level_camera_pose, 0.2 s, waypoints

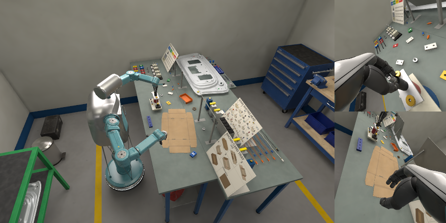R -34 1219 937, 0 100 0, 41 0 91, 40, tips 15 19 124, 24 74 125, 7 74 125. L -128 1266 1677, 1 100 0, 29 0 -96, 18, tips 15 -29 124, 24 -62 126, 6 -61 126. Base. Camera 1466, 0 69 73, 100 0 0
R492805484500600500541500591040t500500500i500500500m500500500 L468817669501600500529500404018t500500500i500500500m500500500 B500500500

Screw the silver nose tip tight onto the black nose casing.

R491804484500600500541500591040t500501500 L468817669500600500526500403010t501492498i500501498m500503498 B500499500
